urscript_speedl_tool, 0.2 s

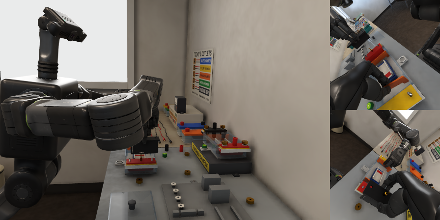R -71 274 864, 0 100 0, -13 0 99, 37, tips 14 21 124, 23 72 125, 6 73 125, -10 43 56, -22 41 51. L -112 370 1089, 0 100 1, -6 -1 100, 0, tips 15 -37 124, 23 -51 126, 6 -53 125, -10 -40 61, -21 -39 55. Base. Camera 442, 0 19 98, 100 -3 0

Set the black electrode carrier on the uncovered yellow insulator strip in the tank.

speedl(in_tool([0.000, 0.000, 0.000, 0.00, 0.00, 0.00]), a=5) # right
rq_move(197) # right
set_thumb([0.000, 0.000, 0.000]) # right
set_index([0.000, 0.000, 0.000]) # right
set_middle([0.000, 0.000, 0.000]) # right
set_ring([0.000, 0.000, 0.000]) # right
set_little([0.000, 0.000, 0.000]) # right
speedl(in_tool([0.003, 0.002, -0.061, 0.00, 0.00, 0.00]), a=5) # left
rq_move(255) # left
set_thumb([0.000, 0.000, 0.000]) # left
set_index([0.000, 0.000, 0.000]) # left
set_middle([0.000, 0.000, 0.000]) # left
set_ring([0.000, 0.001, -0.009]) # left
set_little([0.001, 0.000, -0.006]) # left
set_base([0.000, 0.000, 0.00])
